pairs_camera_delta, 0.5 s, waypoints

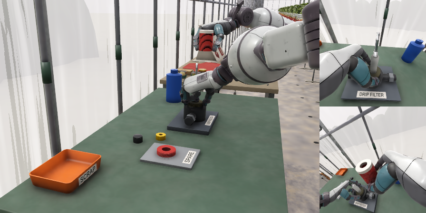R 190 -243 1233, -25 81 -52, -95 -10 29, 30, tips 22 24 153, 22 92 155, 8 56 79. L 132 -17 1123, 2 61 80, 100 3 -5, 29, tips 22 -23 153, 22 -91 155, 9 -54 84. Base. Camera 1171, 1 -95 -31

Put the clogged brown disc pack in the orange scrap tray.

R: position x=+0 y=+0 z=+0 grip=-15 thumb thumb_x=+6 thumb_y=+43 thumb_z=-14 index index_x=+7 index_y=-45 index_z=-16 middle middle_x=+0 middle_y=+0 middle_z=+0 | L: position x=+0 y=-31 z=-10 grip=-14 thumb thumb_x=+2 thumb_y=-29 thumb_z=-7 index index_x=+4 index_y=+29 index_z=-8 middle middle_x=+0 middle_y=-1 middle_z=-4 | base forward=+0 left=+0 turn_left=+0.0
